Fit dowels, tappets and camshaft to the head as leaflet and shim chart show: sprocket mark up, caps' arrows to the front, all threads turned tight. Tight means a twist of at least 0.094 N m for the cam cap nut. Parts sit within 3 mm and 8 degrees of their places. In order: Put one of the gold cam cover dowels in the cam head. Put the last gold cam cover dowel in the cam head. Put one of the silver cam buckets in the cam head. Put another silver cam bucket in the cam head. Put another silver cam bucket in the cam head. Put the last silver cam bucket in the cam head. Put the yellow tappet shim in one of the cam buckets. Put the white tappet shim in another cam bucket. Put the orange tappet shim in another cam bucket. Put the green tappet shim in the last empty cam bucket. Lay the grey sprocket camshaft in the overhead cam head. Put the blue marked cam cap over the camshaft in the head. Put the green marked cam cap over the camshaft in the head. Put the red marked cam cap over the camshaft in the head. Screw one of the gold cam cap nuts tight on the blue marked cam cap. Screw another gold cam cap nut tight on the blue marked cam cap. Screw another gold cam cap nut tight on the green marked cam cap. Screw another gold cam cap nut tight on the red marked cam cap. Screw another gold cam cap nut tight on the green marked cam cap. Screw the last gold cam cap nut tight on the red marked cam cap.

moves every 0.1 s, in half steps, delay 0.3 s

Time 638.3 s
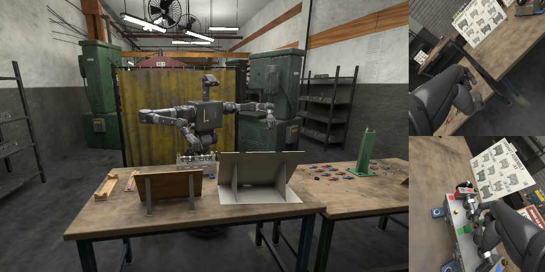C516 R488620556500600500579500439000t511535608i525555609m507545569r490542561l478540555e397564602 L640604643499600494513506599012t517472607i518434608m506457574r490460566l478461560e632565745

Rt506508495
Rt506508496i499494496
hold
Rt502500499i498502499
Rt501499499i498505500
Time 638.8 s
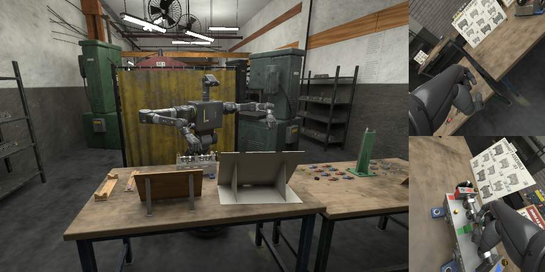C516 R488620556500600500579500439002t516533607i520556609m507545569r490542561l478540555e397564602 L640604643499600494513506599012t517472607i518434608m506457574r490460566l478461560e632565745

Rt501498499i499505500
Rt498499499i502503500
Rt493500500i506500500
Rt489502500i509497500
Rt490502500i508496500
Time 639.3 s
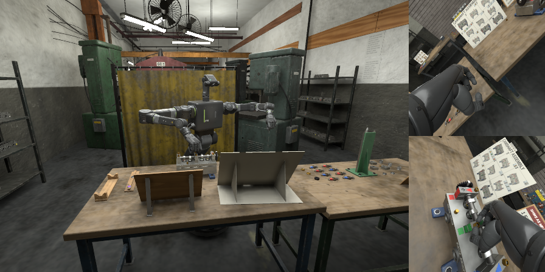C516 R488620556500600500579500439007t519532606i518561608m507545569r490542561l478540555e397564602 L640604643499600494513506599012t517472607i518434608m506457574r490460566l478461560e632565745

Rt496504499i503495499
Rt502507499i498493498
Rt506509498i495491497
Rt507507498
Rt507506498i496494497
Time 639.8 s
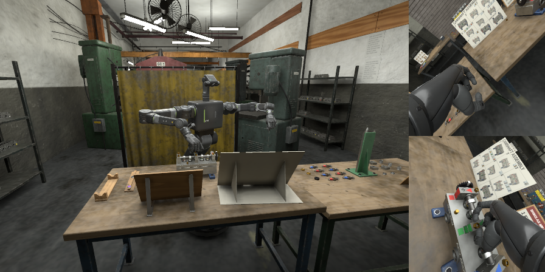C516 R488620556500600500579500439002t508534606i528557608m507545569r490542561l478540555e397564602 L640604643499600494513506599012t517472607i518434608m506457574r490460566l478461560e632565745

Rt507506497
Rt507506497i496494496
Rt507507496i496494496
Rt508507496i496494496
Ri496494496
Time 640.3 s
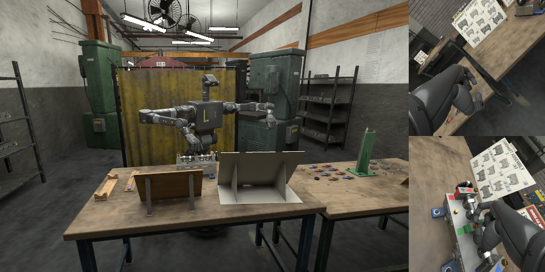C516 R488620556500600500579500439000t511535607i525555608m507545569r490542561l478540555e397564602 L640604643499600494513506599012t517472607i518434608m506457574r490460566l478461560e632565745

Rt506508496
Rt505508496
Rt502500499i499501499
Rt501499499i499503499
Rt501498499i499505500
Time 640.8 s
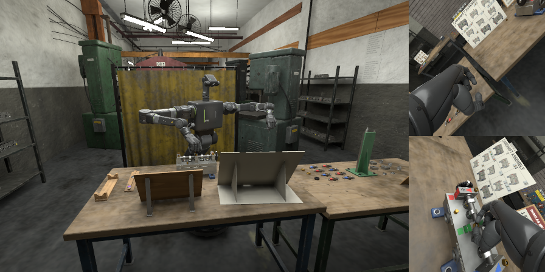C516 R488620556500600500579500439003t517533607i519557609m507545569r490542561l478540555e397564602 L640604643499600494513506599012t517472607i518434608m506457574r490460566l478461560e632565745

Rt499499499i501504500
Rt495500500i505502500
Rt491501500i508498500
Rt490502500i509496500
Rt494503500i505496500
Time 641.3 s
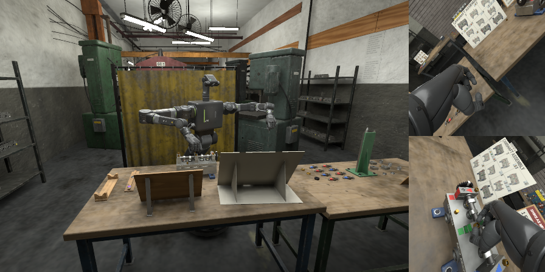C516 R488620556500600500579500439007t518531606i519562608m507545569r490542561l478540555e397564602 L640604643499600494513506599012t517472607i518434608m506457574r490460566l478461560e632565745

Rt500505499i500494499
Rt504508498i495492497
Rt506509497i495491496
Rt506507498i496494497
Rt507506498
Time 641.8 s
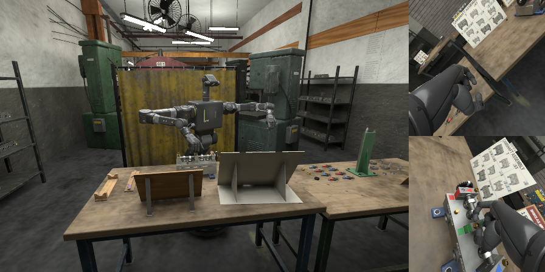C516 R488620556500600500579500439000t509535606i527555607m507545569r490542561l478540555e397564602 L640604643499600494513506599012t517472607i518434608m506457574r490460566l478461560e632565745

Rt507506497
Rt507507496i496494496
Rt507507496i496494496
Rt507508496i496494496
Ri497494496
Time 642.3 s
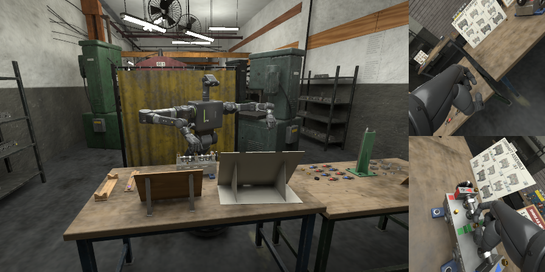C516 R488620556500600500579500439001t512534607i525555608m507545569r490542561l478540555e397564602 L640604643499600494513506599012t517472607i518434608m506457574r490460566l478461560e632565745

Rt505508496
hold
Rt502500499i499502499
Rt502498499i499505500
Rt501498499
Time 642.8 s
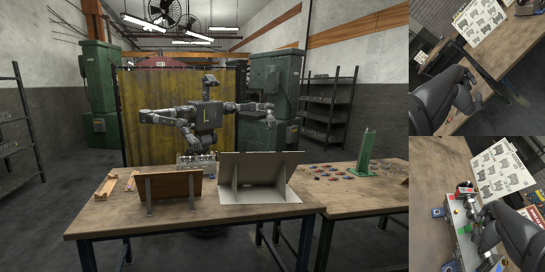C516 R488620556500600500579500439003t518533607i519557608m507545569r490542561l478540555e397564602 L640604643499600494513506599012t517472607i518434608m506457574r490460566l478461560e632565745

Rt497499499i503503500
Rt492500500i507500500
Rt489502500i509497499
Rt491503500i506496500
Rt497505499i502495499
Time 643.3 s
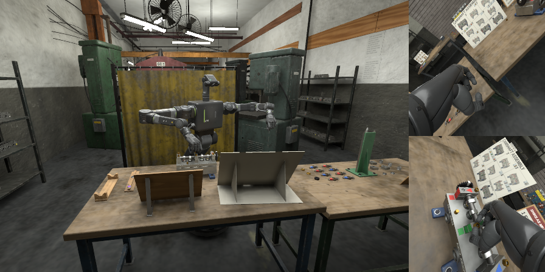C516 R488620556500600500579500439007t517531606i520562608m507545569r490542561l478540555e397564602 L640604643499600494513506599012t517472607i518434608m506457574r490460566l478461560e632565745

Rt503507498i497493498
Rt506509498i495491497
Rt507507499
Rt507506498
Rt507506497
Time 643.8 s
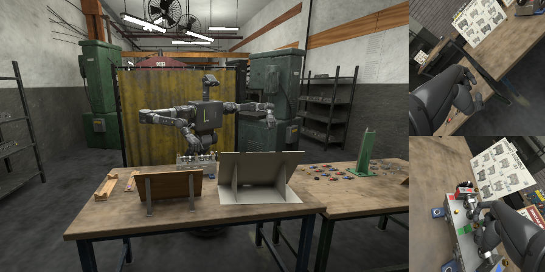C516 R488620556500600500579500439000t509536606i526555607m507545569r490542561l478540555e397564602 L640604643499600494513506599012t517472607i518434608m506457574r490460566l478461560e632565745

Rt507506496i496494496
Rt507507496
Rt507507496i496494496
Rt508508496i497494496
hold
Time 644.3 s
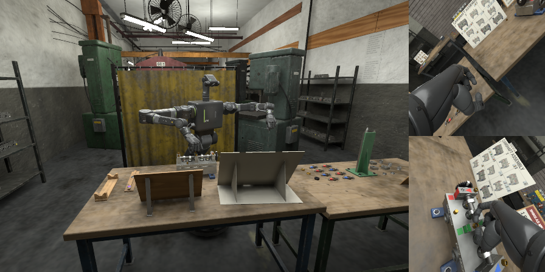C516 R488620556500600500579500439001t512534607i524556609m507545569r490542561l478540555e397564602 L640604643499600494513506599012t517472607i518434608m506457574r490460566l478461560e632565745

Ri499493496
Rt504500499i498500499
Rt504499499i498503499
Rt504498499i499505499
Rt500498499i501503499
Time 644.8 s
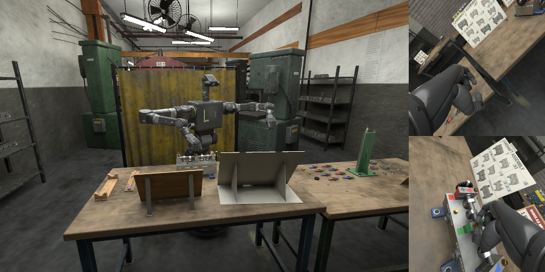C516 R487620556500600500579500439003t515534607i519557609m507545569r490542561l478540555e397564602 L640604643499600494513506599012t517472607i518434608m506457574r490460566l478461560e632565745

Rt495500500i506501500
Rt491501500i509498500
Rt490502500i508496500
Rt495503500i504495500
Rt501506499i499493499
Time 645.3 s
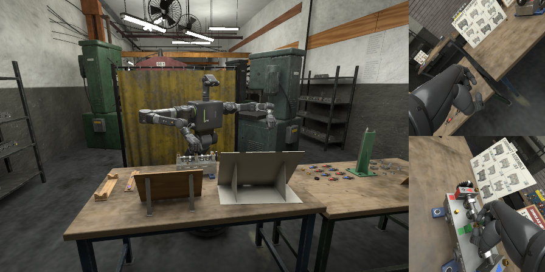C516 R488620556500600500579500439007t516531606i520562608m507545569r490542561l478540555e397564602 L640604643499600494513506599012t517472607i518434608m506457574r490460566l478461560e632565745

Rt505509498i495492497
Rt506509497i495492497
Rt506507498
Rt506506497i496494497
Rt507506496
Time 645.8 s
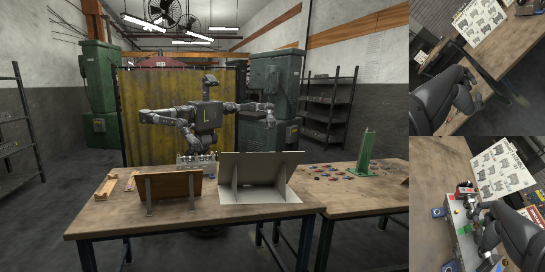C516 R488620556500600500579500439000t509535607i526554607m507545569r490542561l478540555e397564602 L640604643499600494513506599012t517472607i518434608m506457574r490460566l478461560e632565745

Ri496495496
Rt507507496
Rt507508496i497494496
Rt508508496
hold
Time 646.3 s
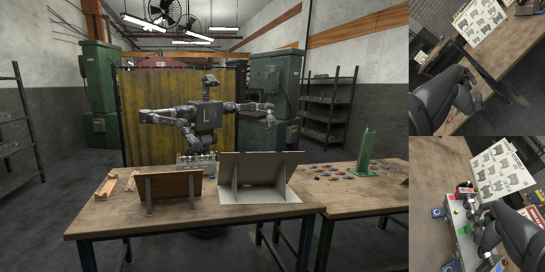C516 R488620556500600500579500439001t512534607i522556609m507545569r490542561l478540555e397564602 L640604643499600494513506599012t517472607i518434608m506457574r490460566l478461560e632565745

Ri500493496
Rt504499499i499502499
Rt504498499i499505499
R503498502t502498499i500505499
Rt497499499i504502500
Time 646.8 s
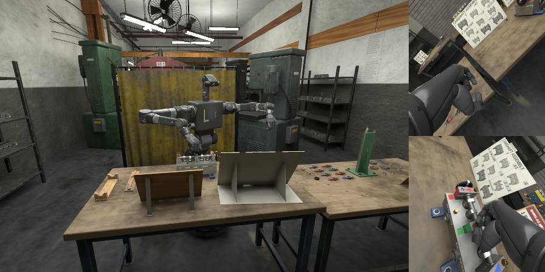C516 R487620556500600500579500439003t515534607i518557609m507545569r490542561l478540555e397564602 L640604643499600494513506599012t517472607i518434608m506457574r490460566l478461560e632565745

Rt492501500i508499500
R501498498t490502500i509496500
Rt493503500i506496500
Rt499505499i501494499
Rt504508499i496492498
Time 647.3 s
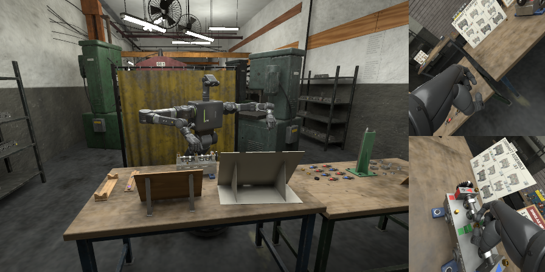C516 R488620556500600500579500439006t512532606i524561608m507545569r490542561l478540555e397564602 L640604643499600494513507599012t517472607i518434608m506457574r490460566l478461560e632565745

Rt506509498i494491497
Rt507507498i496494498
hold
Rt507506497
Rt507506496i496495496
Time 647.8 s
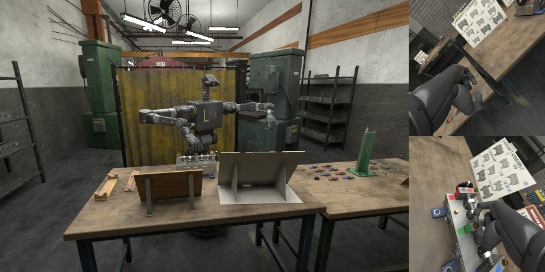C516 R488620556500600500579500439000t509536607i525554608m507545569r490542561l478540555e397564602 L640604643499600494513507599012t517472607i518434608m506457574r490460566l478461560e632565745

Rt507507496
Rt507507496i496495496
Rt507507496
Rt508508496i498493496
hold
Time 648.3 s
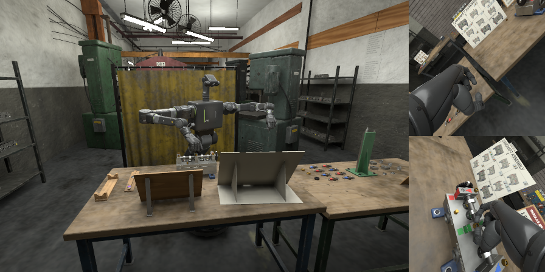C516 R488620556500600500579500439002t513534607i522557609m507545569r490542561l478540555e397564602 L640604643499600494513506599012t517472607i518434608m506457574r490460566l478461560e632565745

Rt505499499i499501499
Rt505498499i500504499
R503498502t503498499i499505499
Rt499499500i502503500
Rt493500500i506500500
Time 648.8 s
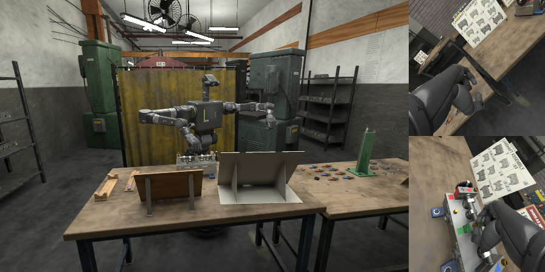C516 R487620556500600500579500439005t518532607i518559608m507545569r490542561l478540555e397564602 L640604643499600494513506599012t517472607i518434608m506457574r490460566l478461560e632565745

Rt490502500i510497500
Rt491502500i508496500
Rt496504500i503495500
Rt502506499i498493498
Rt506509498i495491497
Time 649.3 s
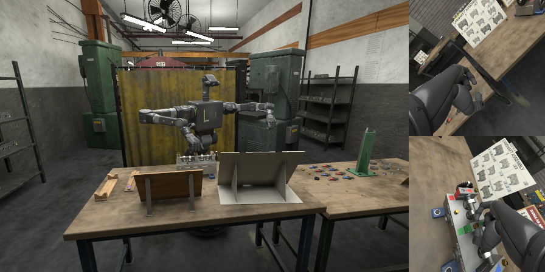C516 R488620556500600500579500439005t509533606i528559608m507545569r490542561l478540555e397564602 L640604643499600494513506599012t517472607i518434608m506457574r490460566l478461560e632565745

Rt507507498i495493497
hold
Rt506506497
Rt506506496
Rt507507496i496495496
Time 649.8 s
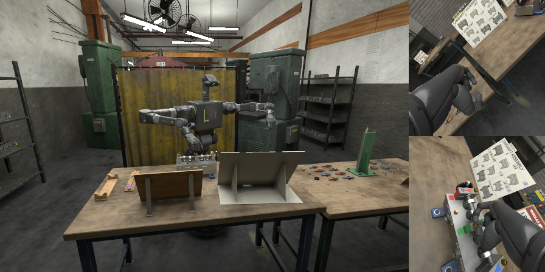C516 R488620556500600500579500439000t510535607i525555608m507545569r490542561l478540555e397563602 L640604643499600494513507599012t517472607i518434608m506457574r490460566l478461560e632565745

Rt507507496
Rt507507496i496494496
Rt508507496i498493496
hold
Rt504499499i499500499
Rt504499499i499503499
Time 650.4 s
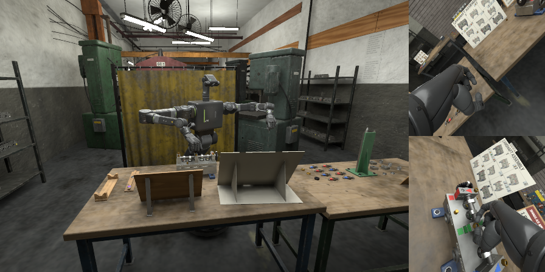C516 R488620556500600500579500439002t513534607i521557609m507545569r490542561l478540555e397563602 L640604643499600494513506599012t517472607i518434608m506457574r490460566l478461560e632565745

Rt504498499i499505499
R503498500t501498500i501504500
Rt496499500i505501500
Rt491501500i509498500
Rt490502500i509496500
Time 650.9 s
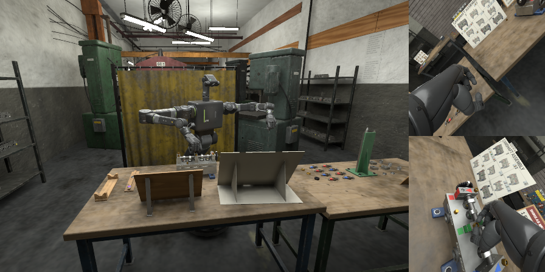C516 R488620556500600500579500439005t518532606i518560608m507545569r490542561l478540555e397563602 L640604643499600494513506599012t517472607i518434608m506457574r490460566l478461560e632565745

Rt493503500i504496500
Rt499505499i499494499
Rt504508498i495492497
Rt506509498i495491497
Rt507507498i497494498
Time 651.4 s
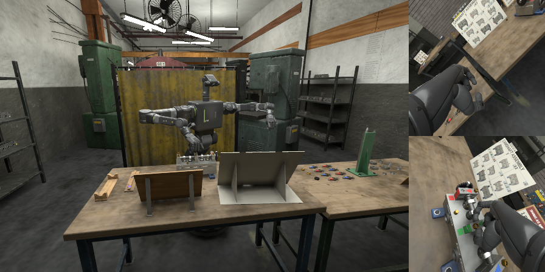C516 R488620556500600500579500439004t508533606i528558608m507545569r490542561l478540555e397564602 L640604643499600494513506599012t517472607i518434608m506457574r490460566l478461560e632565745

hold
Rt507507497i497495497
Ri496495496
Rt507507496
Rt508507496i497495496
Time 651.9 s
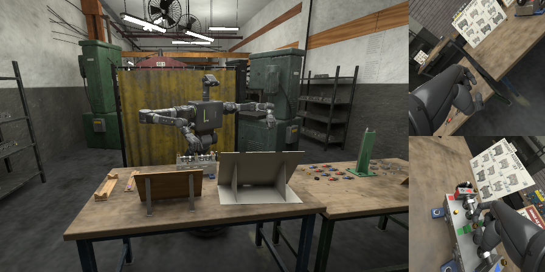C516 R488619556500600500579500439000t510535607i525554608m507545569r490542561l478540555e397563602 L640604643499600494513506599012t517472607i518434608m506457574r490460566l478461560e632565745

Ri497494496
Rt507508496
Ri498494496
Rt503499499i499502499
Rt503498499i501505500
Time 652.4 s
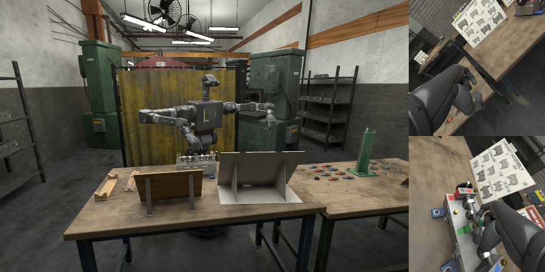C516 R488619556500600500579500439002t513534607i520557608m507545569r490542561l478540555e397563602 L640604643499600494513506599012t517472607i518434608m506457574r490460566l478461560e632565745

Rt502498499
Rt498499500i503502500
Rt494500500i506499500
Rt492501500i507497500
Rt494502500i505496500
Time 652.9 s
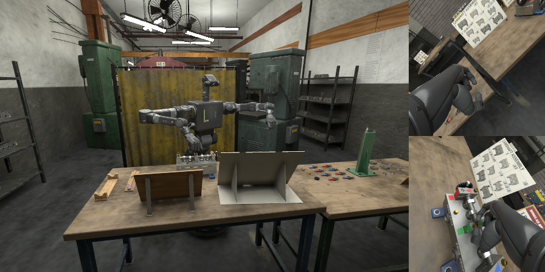C516 R488620556500600500579500439007t516532606i521561608m507545569r490542561l478540555e397564602 L640604643499600494513506599012t517472607i518434608m506457574r490460566l478461560e632565745

Rt498504500i501495499
Rt503507499i497493498
Rt506509498i495491497
Rt507507498
Ri496495497
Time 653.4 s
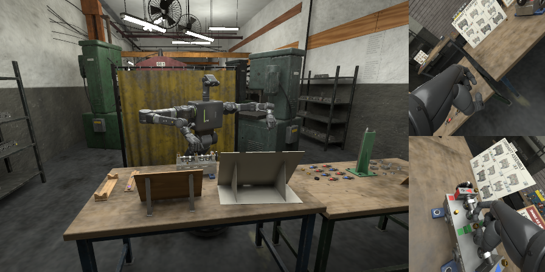C516 R488620556500600500579500439000t508535606i527555607m507545569r490542561l478540555e397564602 L640604643499600494513506599012t517472607i518434608m506457574r490460566l478461560e632565745

hold
hold
Rt506507497
hold
hold
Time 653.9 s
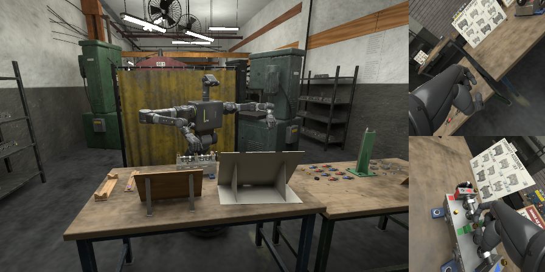C516 R488619556500600500579500439000t510535607i524555608m507545569r490542561l478540555e397563602 L640604643499600494513506599012t517472607i518434608m506457574r490460566l478461560e632565745

Rt506507496
hold
Rt504507496
Rt502503498i499499498
Rt500499499i501504500
Rt499498499i501505500
Rt501498500i500505501
Rt503498500i497504500
Rt506498500i495502500
Rt506499500i495501500
Rt499500500i500501500m500500501
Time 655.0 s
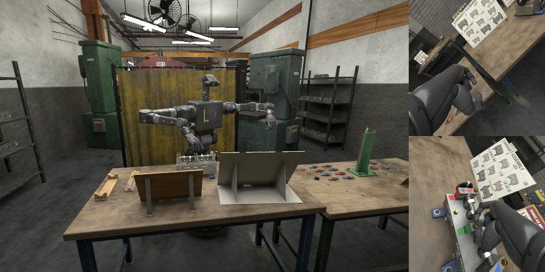C516 R488620556500600500579500439005t512533606i524560608m507545569r490542561l478540555e397564602 L640604643499600494513506599012t517472607i518434608m506457574r490460566l478461560e632565745

Rt501499500i498502500m500499504r500498503l500500502
Rm499499504
R498500499500498500500t502498500i498502500m499499503r500498503
R497502500498480493500i499501499r500500502l500500501
R497506500494458488500r500500502
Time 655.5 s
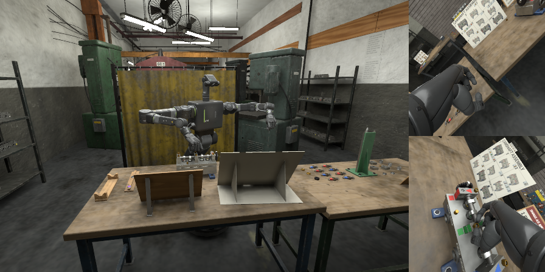C516 R488620556500600500579500439008t516531606i519563608m507544572r490541563l478540557e397564602 L640604643499600494513506599012t517472607i518434608m506457574r490460566l478461560e632565745

R498506499494446491500i499500500l501500501
R500502497498444496500
R501498498500442497500l501499501
R503498500500444500500t500502500i500498500
R503500500500462500500t500505500i500495500l500499501
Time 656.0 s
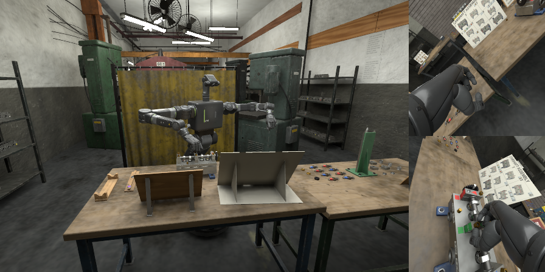C516 R488621556505600498593494464010t517529606i518564608m506544574r490540566l478540558e396563603 L640604643499600494513507599012t517472607i518434608m506457574r490460566l478461560e632565745

hold
Ri501495500
R500498500t500497500i501495500
Rt500497500i500499500
Rt501504497i501494496m500500499r500500499l500500499
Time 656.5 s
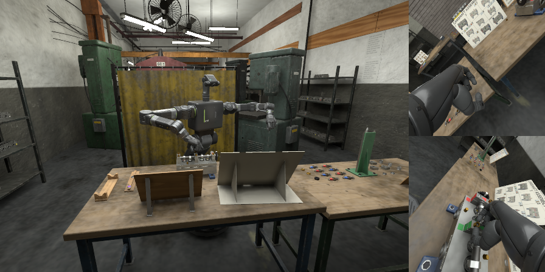C516 R488621556506600500600494495005t517533606i518561608m506544574r490540566l479539560e399565599 L640604643499600494513506599012t517472607i518434608m506457574r490460566l478461560e632565745

Rt501512495i502489493m500500497r500500497l501500497
Rt502514494i503487492
Rt501508496i502491495m500500497r500500497l501501497
Rm500500497r500500497
Rt501510495i502489493m500500497r500500497l500500498
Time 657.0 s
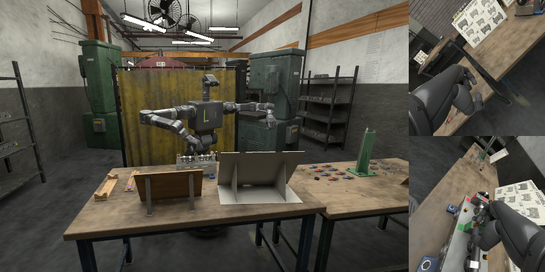C516 R488621556506600500600494495003t518533605i518558607m506544571r490540564l479539558e399565599 L640604643499600494513506599012t517472607i518434608m506457574r490460566l478461560e632565745

Rt501511494i502487492m500500497r500500497l500500498
R499498502500514500500t501513493i502486491m501500497r500500497l500501498
R500498500500530500500t501512494i503487492m501500497r500501497l500501498
R499500502500538500500t500508496i501490494m500500497l500501498
R499498502498540499500t501510495i501488493m500501498r500501498l500501498
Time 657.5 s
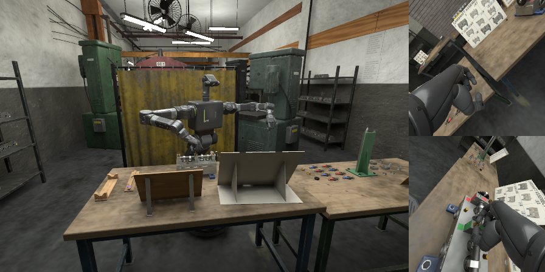C516 R488621556506600500600494494002t518534606i518558608m506544567r490540561l479540554e399565599 L640604643499600494513506599012t517472607i518434608m506457574r490460566l478461560e632565745

R500498500498540499500t503512493i503487492m500501498
R498498499500542500500t503513492i503486490m500501499r500501499
R498500499501542498500t504514491i503485490
R499498502500540500500t504514492r499502499
R499498502500542500500
